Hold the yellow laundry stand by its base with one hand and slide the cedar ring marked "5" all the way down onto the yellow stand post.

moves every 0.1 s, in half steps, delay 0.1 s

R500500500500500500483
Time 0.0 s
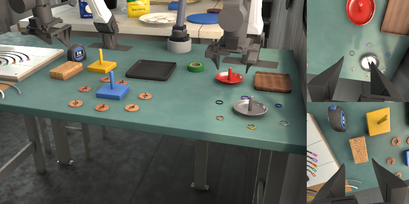C527 R419583522502600501591499459075 L554587463499600502592501460075

R513498494494496502500
R535496486484492503500
R565494473472484504500
R595490460462478507500
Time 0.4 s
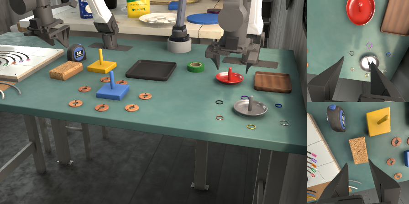C527 R421584522502600501592499460058 L554587463499600502592501460075

R616486439453472510500
R622488425449474511500
R627496420451476510500
R628498417450478508500
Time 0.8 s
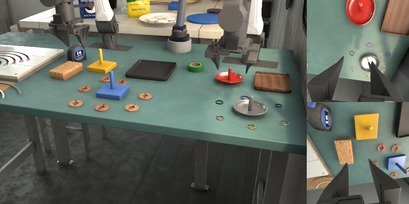C527 R438583517499599484597497476058 L554587463499600502592501460075

R630498417450478508500
R632492416450478508500
R623510421454482507500
R605544430462486505500
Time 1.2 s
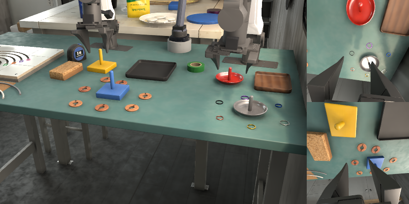C527 R458585508500594467600497491058 L554587463499600502592501460075

R574576447472492504500
R542596465
R519594474488502503500
R508580477
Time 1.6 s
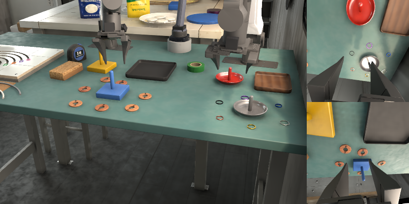C527 R471594503501590457600498499058 L554587463499600502592501460075

R505556480
hold
hold
hold
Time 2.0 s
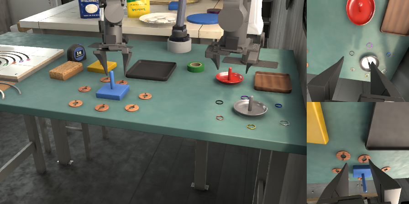C527 R471601501500589455600499498058 L554587463499600502592501460075

hold
hold
R504514501
R512510490498502501500
R521506477496502499500
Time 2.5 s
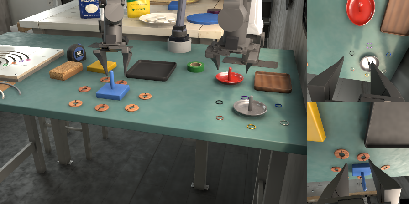C527 R471601500500588453600498498058 L554587463499600502592501460075

R527510471
R528514469494504500500
R524522474496504499500
R516530485
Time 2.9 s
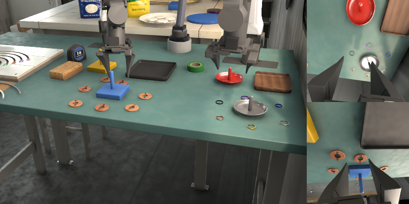C527 R474603498500588453600498498058 L554587463499600502592501460075

R510532491498504501500
R507534494
R504536499
R502536501
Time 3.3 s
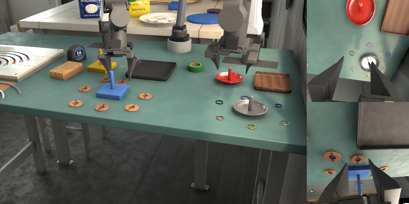C527 R475605496500587451600498497058 L554587463499600502592501460075

R503532503
hold
R503522503502502501497
hold
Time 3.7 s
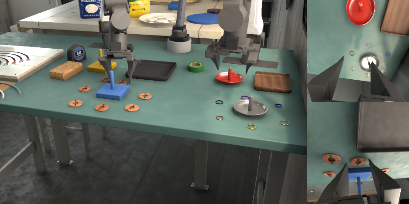C527 R475606496500587451600498496058 L554587463499600502592501460075

R503522503502502501497
hold
R503522503502500501497
hold
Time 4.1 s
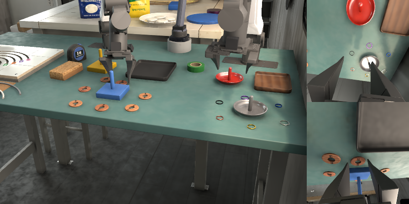C527 R475606496500587451600498496049 L554587463499600502592501460075

R503522503502500501497
hold
R504522505504500501497
hold
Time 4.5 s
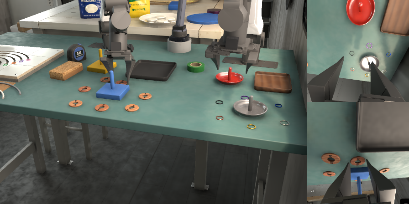C527 R475606496500587451600498496043 L554587463499600502592501460075

R504522505504500501497
hold
R502522506504500501497
hold
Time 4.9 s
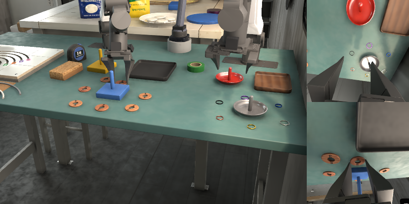C527 R475606496500587451600498496039 L554587463499600502592501460075

R502522506504500501497
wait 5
R504494501500502500497
R505468494496502499497
R505454494494502500497
R503444495494500500497
R502430491494490500497
R500420492494476500500
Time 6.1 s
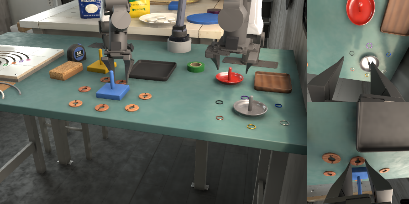C527 R475605496499587451600498496039 L554587463499600502592501460075

R498418499494462502500
R495424510497450503500 L497500503501500502497
R488440531499442504500 L480498516500498506500
R479454543504438505500 L459496533500498515497
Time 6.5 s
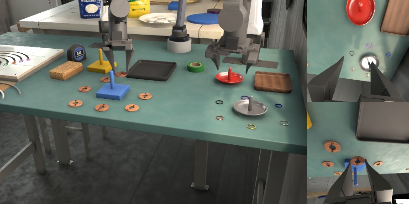C527 R475596495505586449600499507039 L554587463499600502592501460073

R475462551502436508500 L435498554500496521497
R475470557502434508500 L409494574501494527497
R475478564504434507500 L388492587501494533497
R475482565504434507500 L374494591502490535497
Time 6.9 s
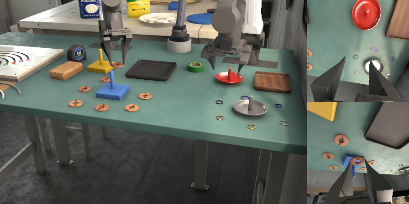C527 R472590499515586451595502532039 L548588469495600504591506460067

R475480564502432508500 L369496594504488534497
R474480562502432506500 L365498595504488534497
R476478561502432506500 L361496594506486536497
R475478559502432506500 L359496595506486536497
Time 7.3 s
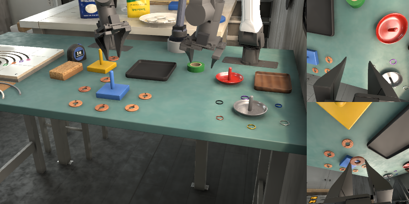C527 R468587506525587457582505557039 L532589483483598506590518460061

R476474555500432506500 L359496597506484536497
R478468552498432507500 L362496598506484536497
R478466552495432506500 L364510600509484533497
R480464552495432506500 L366520597511484530497
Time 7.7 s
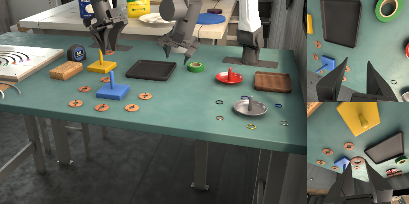C527 R464585513532588465563507577039 L513590497471595508588530462055

R480462552495432506500 L365524593510482528497
R480464552495432506500 L364520589508482529497
R477478559497432505500 L357514589507482531497
R475492565499434504500 L353508588507484531497
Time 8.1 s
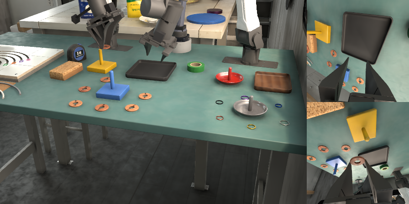C527 R460582519538589475539509592039 L496592512459591509584542466049

R475504564501440504500 L356506585508484533497
R477512559501450504500 L362510577507484531497
R481518549499462502500 L380526562506482529497
R485516534496476501500 L401540545508484527497
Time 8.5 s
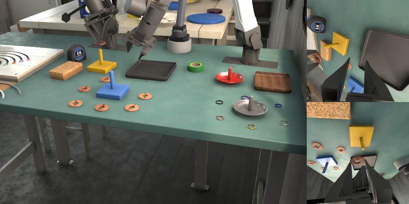C527 R456582526540590486514509599039 L478594527448584512579553470043

R488508522 L423546530507486525497
R489502513494490500500 L447548519508488521497
R494500508494494500500 L468542511506492515497
L478526504505494509497
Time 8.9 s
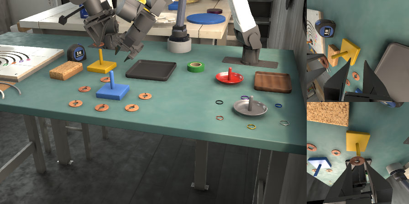C527 R454584531540591489505509599039 L466599534438577512574563475037

R499500504496498499497 L482512503502496508497
R499498502496498499497 L487506504502498506497
R498498501496498499497 L493510504502498501497
R500498500496498499497 L497512505502498499497
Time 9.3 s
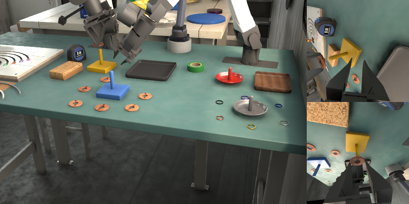C527 R453584531540591490504510599039 L464600534434575511571566478031

R500498500496500499497 L500514506502500499497
R500498500496500499497 L500516506501500498497
R498498501496500499497 L502516506501500498496
R498496501498500499497 L502516506
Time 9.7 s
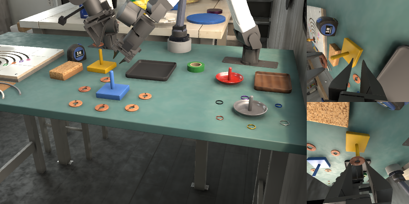C527 R453584531540591489504510599039 L463600534434574511571567478025

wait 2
R500496500498500499497 L488512508502500501500
R500496500498500499497 L474512512504502505500
R500496500498500499497 L467516514505502509500
R498496501498500499497 L463522517
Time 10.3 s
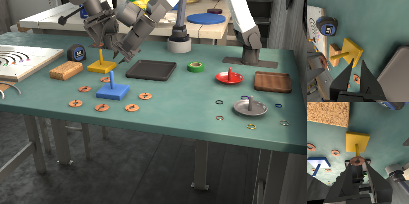C527 R453584531540591489504510599039 L463601534433574511571567478023

R498496501498500499497 L473528514504500507500
R498496501498500499497 L483534513503500503500
L490532509
R500496500498500499497 L500536506504500499500
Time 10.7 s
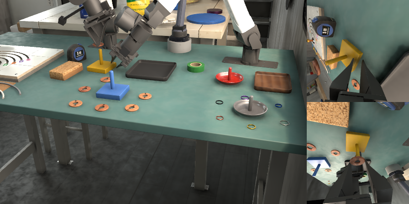C527 R453584531540591489504510599039 L460605535432572512569569479023

L524562503502498485500
L549590503502498470497
R500496500498500499497 L569612501500498458500
L585628500498496451500
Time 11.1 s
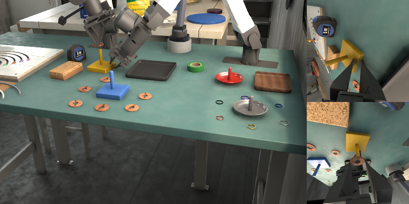C527 R453584531540591489504510599039 L459605535431571512568570479020

L590632501498496449497
R500496500498500499497
R500496500498500499497
hold
R500496500498500499497
R500496500498500499497
R501498502498500499497
R507502504496500499497
R516508506495500497497
R519516507495500497497
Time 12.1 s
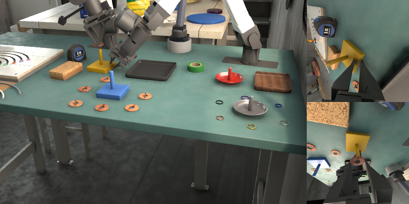C527 R453584531540591489504510599039 L459606535431571512568570479018

R518520505497502497497
R513520501497504497500
R503516497497506497500
R501510498
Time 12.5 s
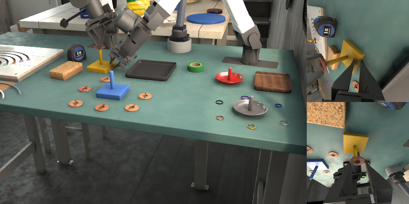C527 R455587533540591490504510599039 L459606535431571512568570479018

R501506498497504497500
hold
hold
hold
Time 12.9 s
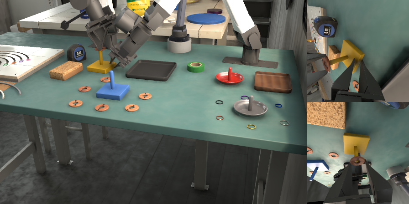C527 R455589532540591488505511599039 L459606535431571512568570479018

R504504493499500498500
R502508487499498498500
R504520493501498498500
R504532499504498499500
R504540501504498499500
R503548503
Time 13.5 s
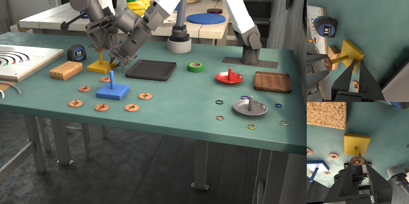C527 R455590532540591489505510599039 L459606535431571512568570479018

R503556503
R504562501
R504560501
R504556501
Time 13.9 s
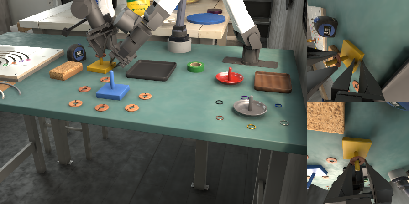C527 R455596532540591490504509599039 L459606535431571512568570479018

R502550501
R502542501502500499500
R501532502504500499497
R501522504504500499497 L591630499
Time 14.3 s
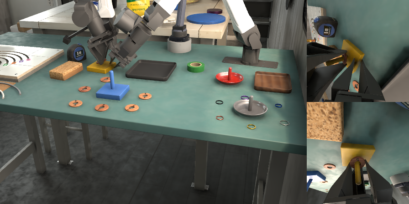C527 R455603532541591490504509599038 L459606535431571512568570479018

R502520506504500501497
hold
R502520506504498501497
hold
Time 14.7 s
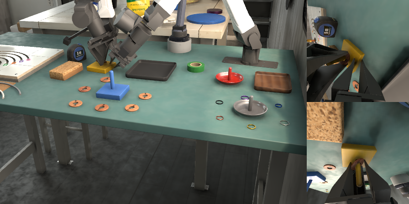C527 R455603532541591489504510599034 L459606535431571512568570479018

R502520506504500501497
R502520506504500501497
R502520506504500501497
R502520506504500501497
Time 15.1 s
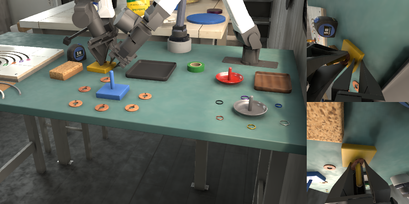C527 R455603532541591489504510599034 L459606535431571512568570479018

R502520506504500501497
R502520506504500501513
R502520508
R504522515508500500500
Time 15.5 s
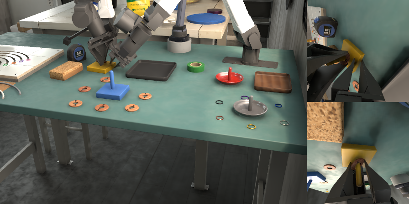C527 R455603531541591488504511599044 L459606535431571512568570479018

R505522517
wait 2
R500494508502500499500 L594630500
R492466500496500501500 L590624501498496451500
R479444500495500504500 L563592503500498465500
R463424500495500506500 L534556503500498479507
R442414500499500504500 L524514497501500489500
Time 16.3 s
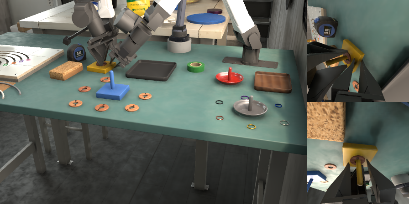C527 R455602532541591488505511599047 L459605535431571512568570479018

R423418506506498505523 L518476491499502496500
R417424516 L522450481493502492500
R426432524514494504500 L528430475489504484500
R439446528 L537410469485506475500
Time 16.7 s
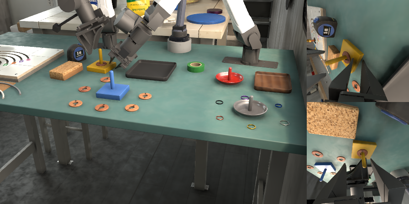C527 R445589529538591483507515599070 L460605535431572512569569479025

R456456527 L547398459483508470535
R471470523 L567410460481510457500
R485484519 L591436463483512447500
L603464468485512442500
